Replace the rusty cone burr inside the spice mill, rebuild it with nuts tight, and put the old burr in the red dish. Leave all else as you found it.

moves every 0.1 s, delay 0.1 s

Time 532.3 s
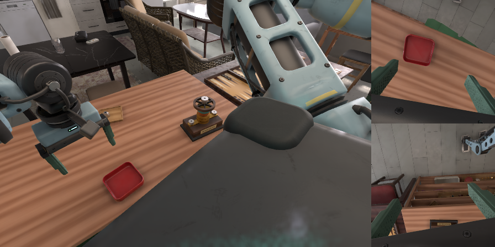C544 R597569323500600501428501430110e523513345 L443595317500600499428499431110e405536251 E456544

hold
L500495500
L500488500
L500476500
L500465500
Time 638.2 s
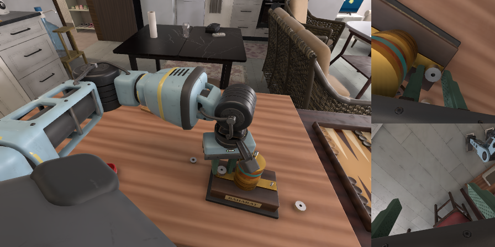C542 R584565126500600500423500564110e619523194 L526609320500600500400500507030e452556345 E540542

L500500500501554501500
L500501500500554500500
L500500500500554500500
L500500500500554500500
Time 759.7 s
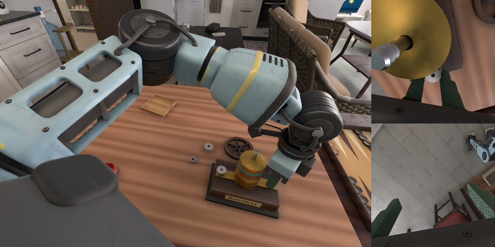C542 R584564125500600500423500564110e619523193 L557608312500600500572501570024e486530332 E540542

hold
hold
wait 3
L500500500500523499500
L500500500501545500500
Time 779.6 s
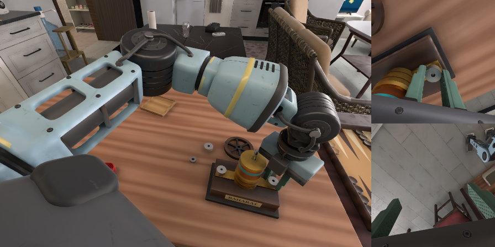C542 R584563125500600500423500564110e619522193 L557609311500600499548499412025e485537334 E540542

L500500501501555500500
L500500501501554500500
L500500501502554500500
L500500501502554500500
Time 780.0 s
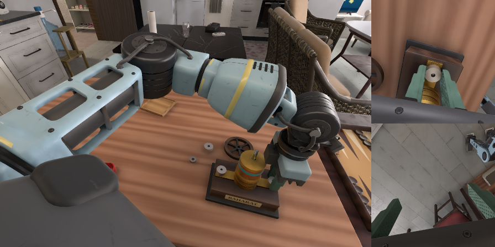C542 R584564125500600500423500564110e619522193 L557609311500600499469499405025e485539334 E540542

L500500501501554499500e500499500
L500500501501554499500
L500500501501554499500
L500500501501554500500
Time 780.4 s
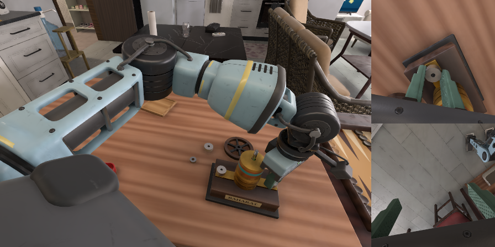C542 R584564125500600500423500564110e619523193 L557609312500600499410499457025e485540335 E540542

L500500501501555499500
L500501501501555499500
L500501501501554499500
L500501501501554499500e500498500
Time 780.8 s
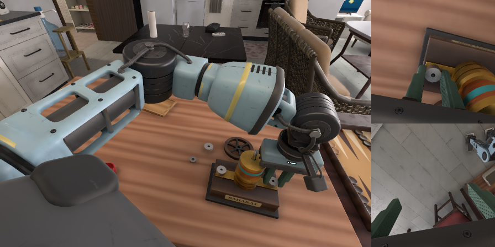C542 R584564125500600500423500564110e619523193 L557609312499600499407500536025e485542335 E540542

L500501501501554500500
L500501501501554500500
L500501501501554500500
L500501501501551500500
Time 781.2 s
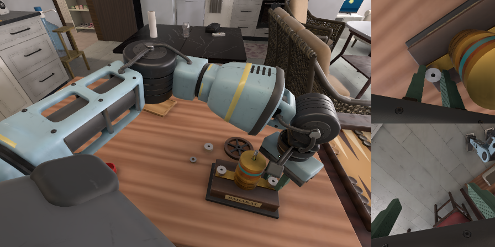C542 R584564125500600500423500564110e619523193 L558609312500600500461500592025e485542335 E540542

L500501501501532500500
L500501501501512500500
hold
hold
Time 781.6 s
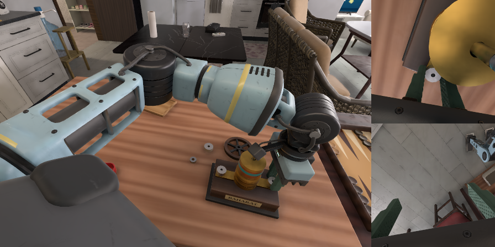C542 R584564125500600500423500564110e619523193 L558609312500600499510501600025e485543335 E540542

L500501501501477500510
L500501501501456500505
L500501501500447500500e499495500
L500500499500447500500
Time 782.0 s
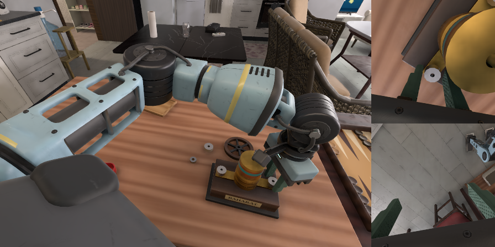C542 R584564125500600500423500564110e619523193 L557609312500600500478500598029e485543335 E540542

L500499499500448500500
L500500499500448500500
L500500500500447499500
L500500500500447499500e500497500
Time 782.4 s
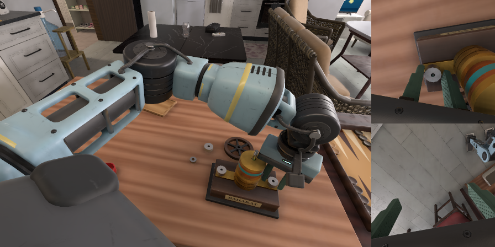C542 R584564125500600500423500564110e619523193 L557609312500600500416500554030e485542335 E540542

L500500500499448500500
L500500500499448500500
L500500500500447500500e501495499
L500500500500447500500
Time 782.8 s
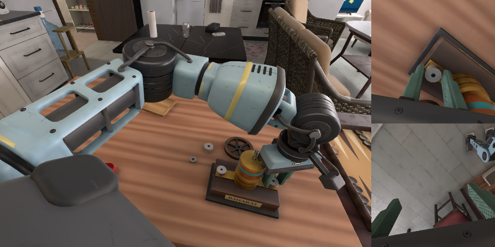C542 R584564125500600500423500564110e619523193 L557609312500600500402500478030e485541335 E540542

L500499499499448499500
L500500500499448499500
L500500501500448500500
L500500500500447500500e503495498
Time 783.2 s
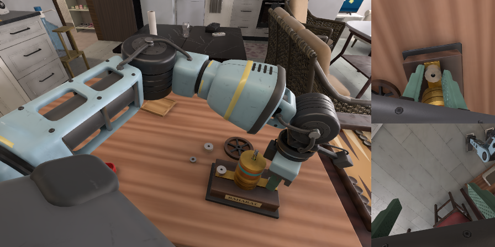C542 R584564125500600500423500564110e619523193 L557609312500600500446500416030e485540334 E540542

L500500500500447500500
L500500500499448500500
L500501500499448500500
L500500500500448500500e500494499
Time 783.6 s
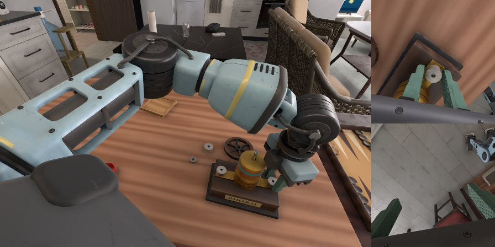C542 R584564125500600500423500564110e619523193 L557610312500600500522500402030e485538334 E540542

L500499500500448500500
L500500499500447500500
L500500500500447500500
L500500500500448500500e500494499
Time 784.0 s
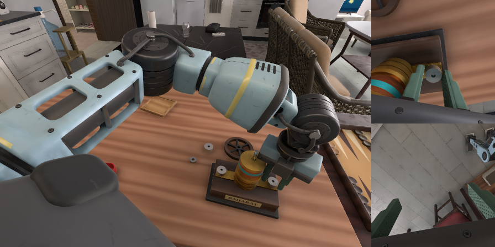C542 R584564125500600500423500564110e619523193 L557610312500600500584500446030e486537334 E540542

L500500500499448499500
L500500499499448500500
L501499500500447500500
L500500500500454500470
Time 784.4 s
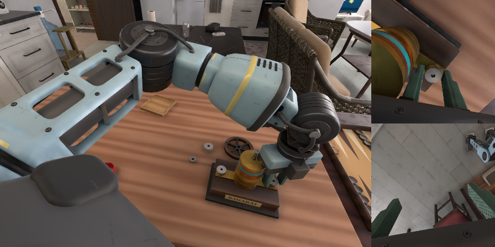C542 R584563125500600500423501564110e619522193 L557609312500600500598500521030e485534333 E540542

L500500500500491500500e500496499
L500500500500531500500
L500500500500550500500
L500500501501554500500
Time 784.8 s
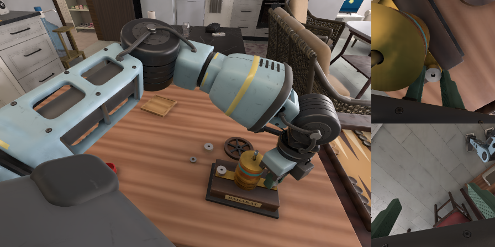C542 R584564125500600500423500564110e619523193 L558609312500600500593500536025e486534333 E540542

L500500501501554500500
L500500501501553500500
L500500501501553500500
L500500501501554500500e501502500
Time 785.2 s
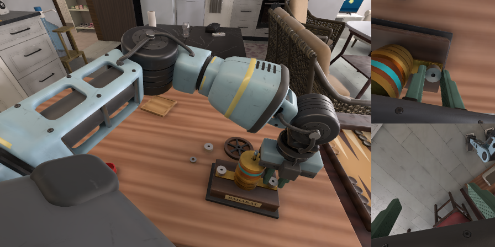C542 R584564125500600500423500564110e619523193 L557609312500600500591500459025e485537334 E540542

L500501501501554500500
L500501501501553500500
L500501501501553500500
L500501501501554500500
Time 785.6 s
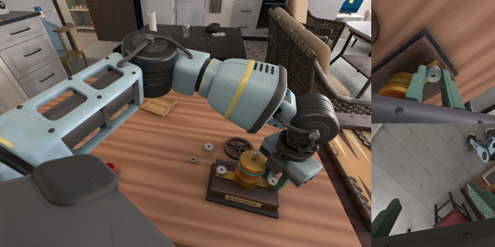C542 R584564125500600500423500564110e619523193 L557610312500600499534499406025e485538334 E540542

L500501501501554500500
L500501501502553500500e500500500
L500501501502553500500
L500501501501554500500
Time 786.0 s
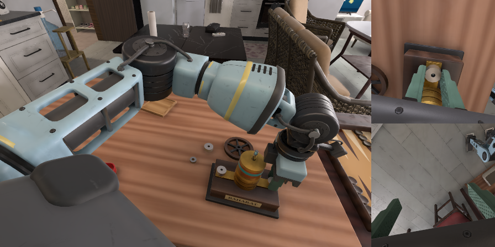C542 R584564125500600500423500564110e619523193 L557609312500600499456499410025e485540335 E540542

L500501501501554500500
L500501500501553500500
L500501500501553499500e500499500
L500501500501552499500
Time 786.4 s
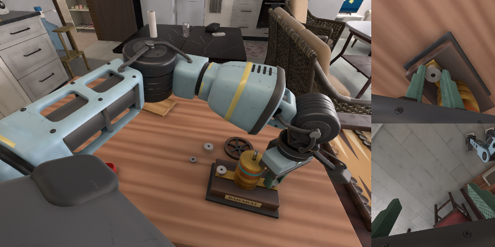C542 R584564125500600500423500564110e619523193 L557609312499600500405499468025e485541335 E540542

L500500500500484501500
hold
hold
hold
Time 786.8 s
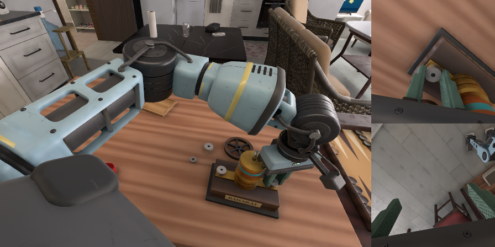C542 R584564125500600500423500564110e619523193 L557609312500600500402500478024e485541334 E540542

hold
L500500500500511500500
L500500500500523500500
L500500500500529500500
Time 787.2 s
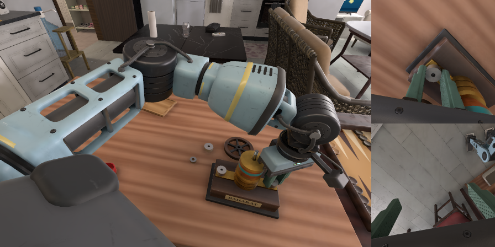C542 R584564125500600500423500564110e619523193 L557609312500600500402500479024e485541334 E540542

L500500500500527500500
L500500500500517500500
L500500500500507500500
L500500499500503500500
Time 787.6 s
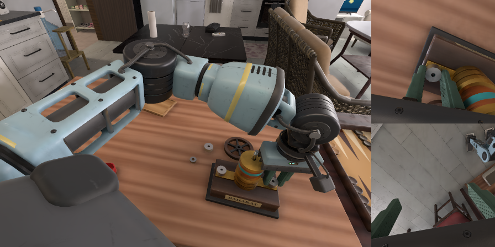C542 R584564125500600500423500564110e619523193 L557609312500600500401500513024e485542335 E540542

hold
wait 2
L500500500500502500510
L500500500500502500506
hold
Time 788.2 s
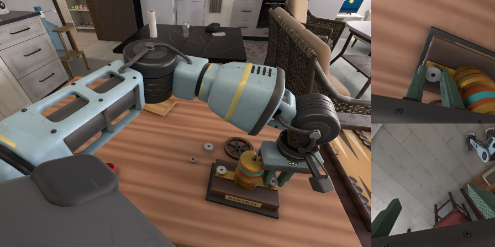C542 R584564125500600500423500564110e619523193 L558609312500600500401500514030e485542335 E540542

L500500500
L500497500
L500491500
L500484500
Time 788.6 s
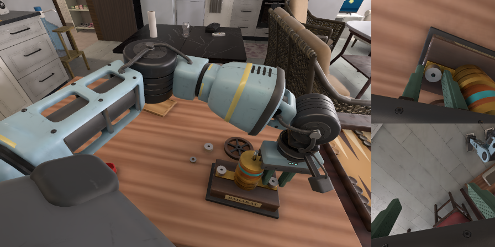C542 R584564125500600500423500564110e619523193 L558609312500600500401500516030e485542335 E540542

L501478500500499500500
L503470503500496500500
L503461508500492500500
L500459519500484500500
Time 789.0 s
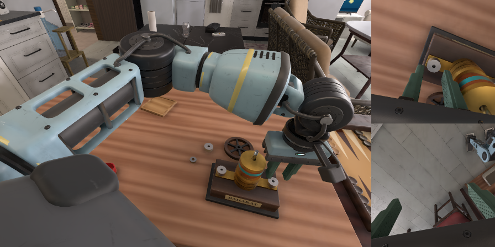C542 R584564125500600500423500564110e619523193 L558600312500600500401500513030e484537334 E540542

L495468533499473500500
L490483543499465500500
L486499548500461500500
L485512548500461500540
